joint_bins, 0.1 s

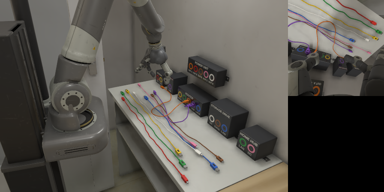R joints -8 19 36 115 -29 44 -79, 470 335 175, 16 14 -98, -52 85 4, 66, tips 0 -55 176, 30 125 157, 0 34 163, -30 125 157. Torso joints 704. Camera 123 -699 648, 22 85 -47, 97 -25 0

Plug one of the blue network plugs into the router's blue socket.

126 130 128 126 126 130 130 81 128 131 124 128 128 128 128 126 128 128 128 128 128
